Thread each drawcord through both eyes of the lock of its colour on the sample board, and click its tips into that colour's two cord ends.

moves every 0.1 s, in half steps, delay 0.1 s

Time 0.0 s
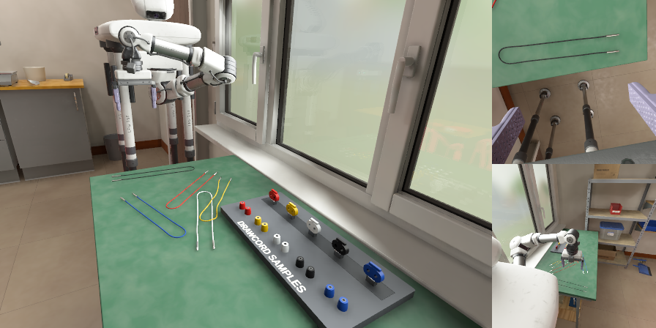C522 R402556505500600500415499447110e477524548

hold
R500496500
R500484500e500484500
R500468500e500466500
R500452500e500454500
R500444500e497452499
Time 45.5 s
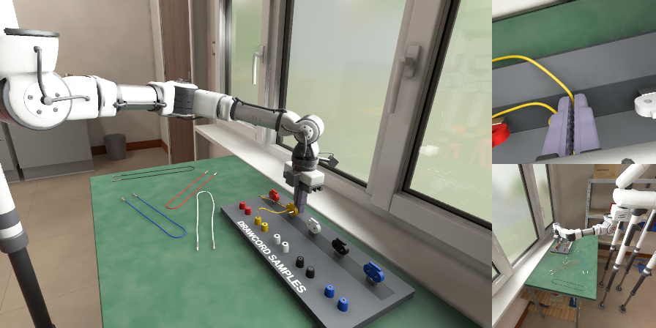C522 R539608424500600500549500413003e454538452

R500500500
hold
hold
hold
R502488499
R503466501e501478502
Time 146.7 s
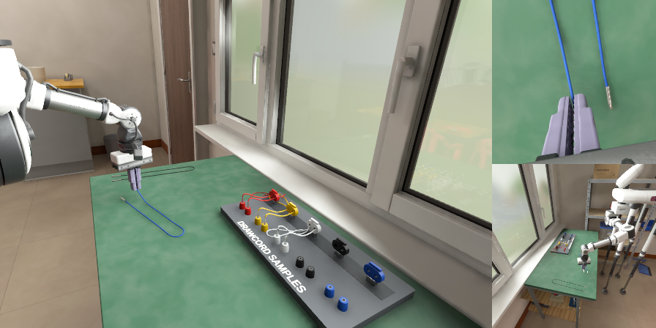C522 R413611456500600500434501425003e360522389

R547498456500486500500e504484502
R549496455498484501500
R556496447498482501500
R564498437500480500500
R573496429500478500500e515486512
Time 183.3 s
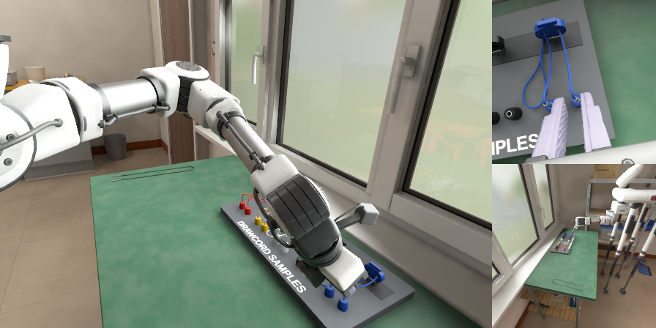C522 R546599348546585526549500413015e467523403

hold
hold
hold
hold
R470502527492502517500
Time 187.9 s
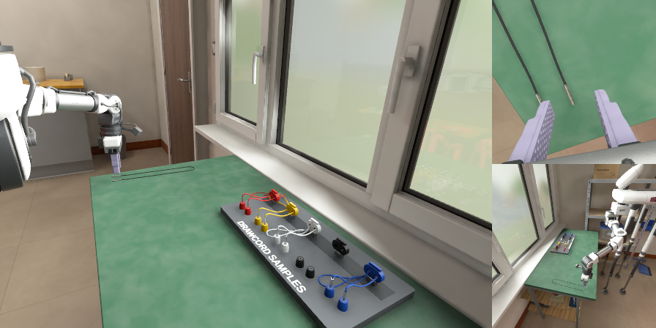C522 R386607484500600500533500406043e369533397

R514548517500486500500
R508542512501488502500
R503532505
R504524502
R501512502
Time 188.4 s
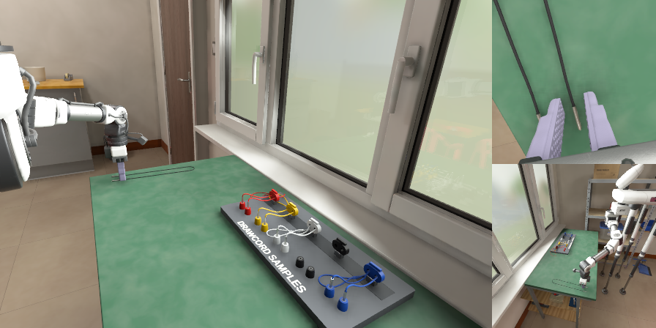C522 R388618488500600500543500410013e374541400

hold
hold
R499502498
R497500499500500500486
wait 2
R499500498
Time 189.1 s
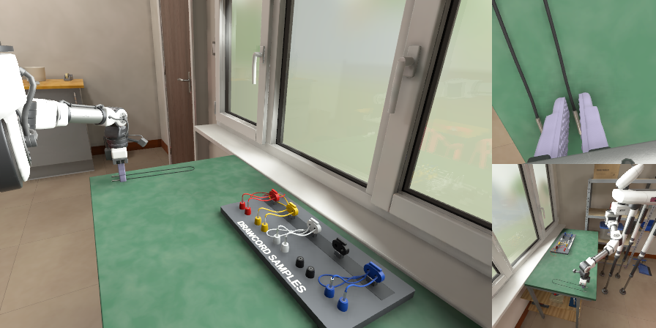C522 R388618488500600500543500410005e374541400

R499496498
R496470498
R493448497e489466495
R494458499
hold
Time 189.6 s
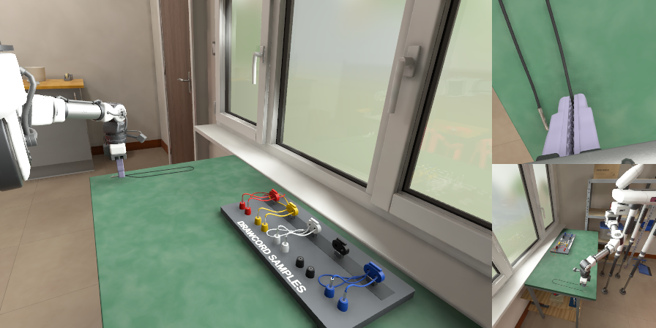C522 R388613487500600500543501410003e373537399

R502504499
R500500500
hold
hold
hold
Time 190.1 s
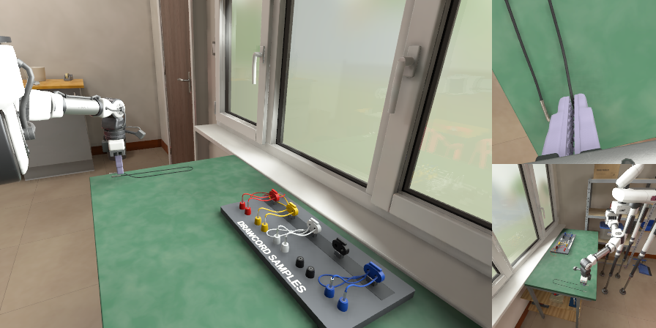C522 R387611487500600500543500410003e372536399

R521500481
R540498463
R549496455500498500500
R548496453499498498500e474484479
R553498450e477484484
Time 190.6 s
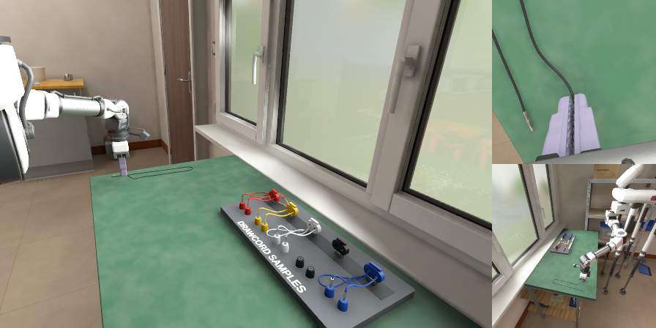C522 R394611481499600501543501410003e368535396

R559498445e480484485
R570498433e480490485
R584490424499498498500
R589496418
R591496417e499482498
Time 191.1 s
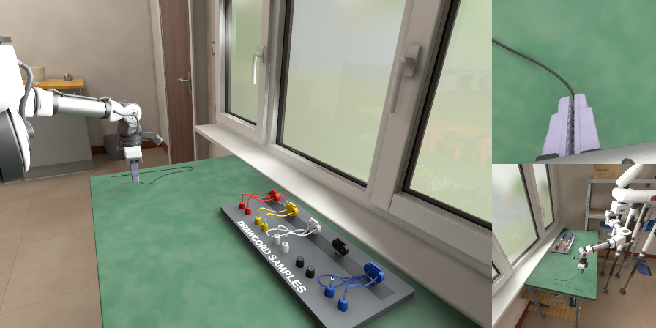C522 R411610465500600501544501410003e362531391

R591496417
R590494415500498500500
R590496415e517494515
R591496417499498498500e522490519
R591496417
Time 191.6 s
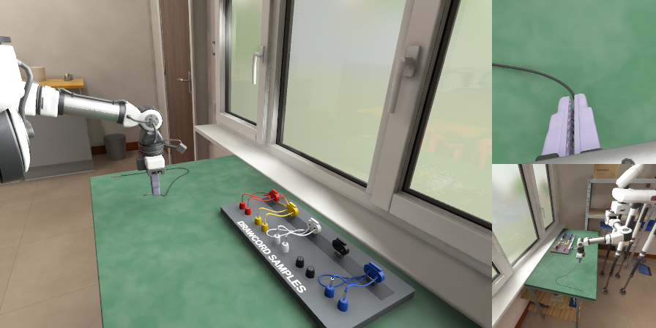C522 R435609443500600501545501411003e363527392

R588496416
R588494416498498501500e544500533
R591496417e552498537
R591496417e560502539
R589494418e567508539
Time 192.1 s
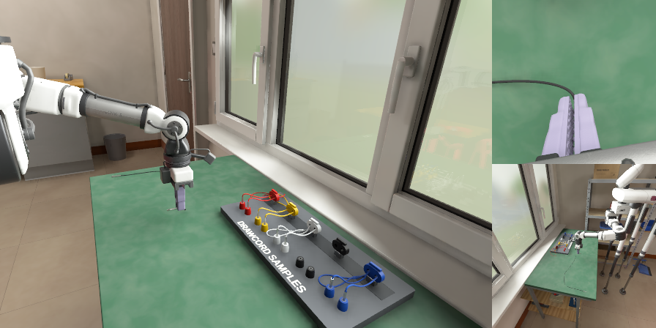C522 R459608421500600500547500412003e374527400

R589494418500498500500e580508540
R589496418e585506539
R588498416e594510535
R588496416e601514531
R588498416499498498500e606518525
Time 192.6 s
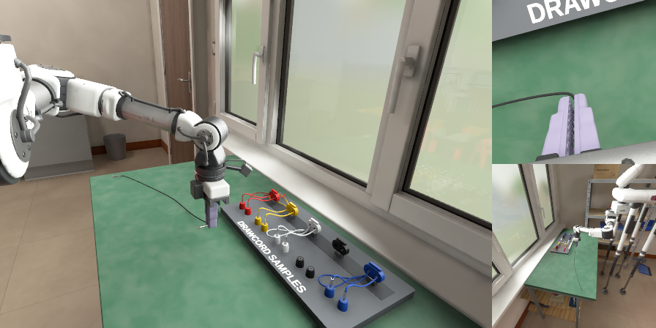C522 R483606399500600500548501412003e395528410

R592494418e614510519
R595496423e623508511
R598498434500500500500
R603502464
R606502496
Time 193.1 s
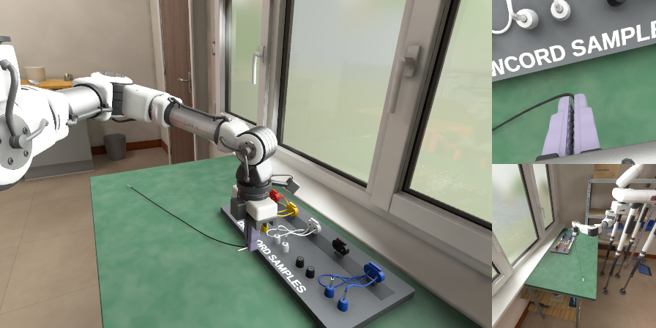C522 R508606378500600500549500413003e426532415

R601504524e580508487
R594506542e568502486
R588504551502498499500
R586502553
R589502553
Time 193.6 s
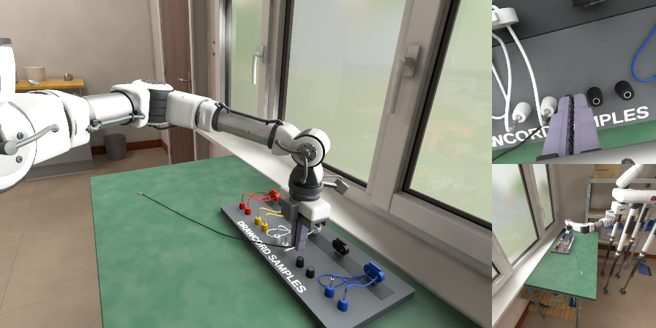C522 R533607384499600500549500413003e449534411

R593500555e572506471
R592500554e571502466
R589500549e571502462
R584502528e573508455
R577500506e569504453
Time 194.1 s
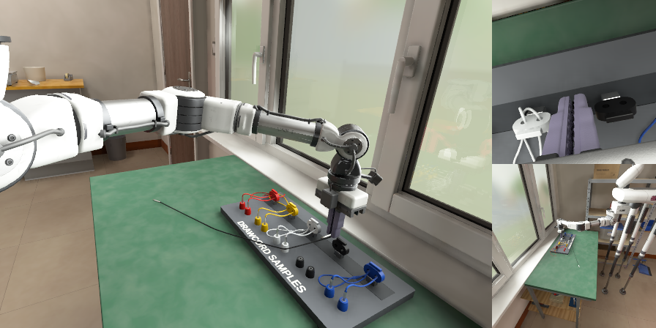C522 R557607397499600499549500413003e468536403

R545504481
R510508469
R494504477
hold
hold
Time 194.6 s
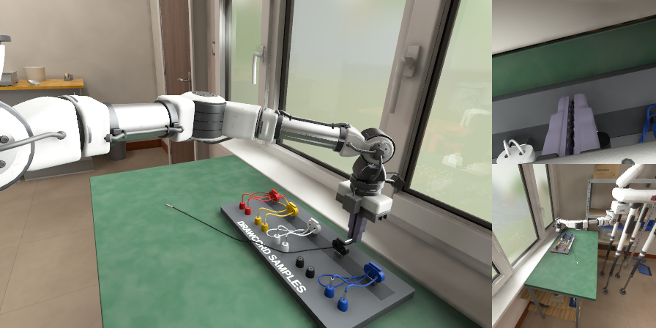C522 R567608393500600500549500413003e477538397

R500502500
hold
R500500500
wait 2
R494500499
R492500498
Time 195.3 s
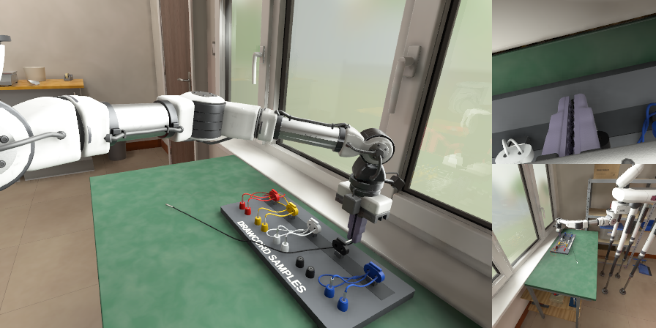C522 R566608393500600500549500413003e477538397

R492500498
R491498497
R488500493
R484500491
R480500489
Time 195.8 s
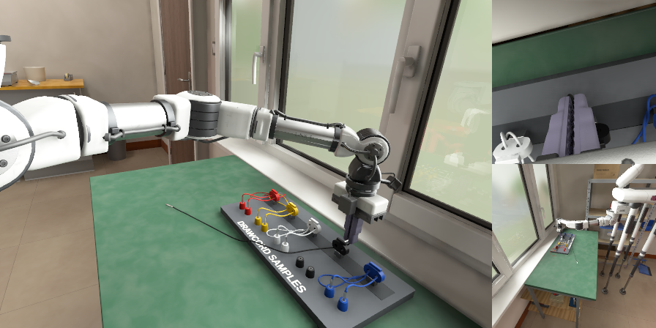C522 R564608391500600500549500413003e475538398

R478500489
R479500487
R482500491e485490510
Re493494504
hold
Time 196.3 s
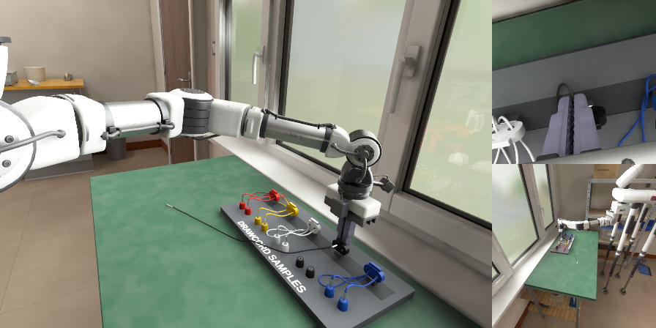C522 R559608389500600500549500413003e470537401

R500500500
hold
R500500500500500500511
hold
hold
hold
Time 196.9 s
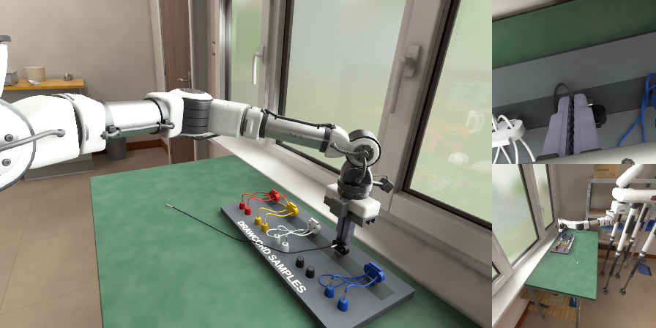C522 R559608389500600500549500413009e470537401

hold
hold
R500490500
R502468499
R497458495
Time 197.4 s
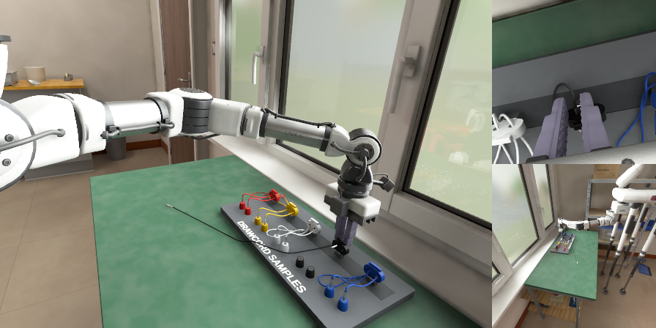C522 R559606389500600500549500413014e470537401

R481466486
R466486482e472486516
R465504480e476494514
R473518485e482506510
R487528492e491514504
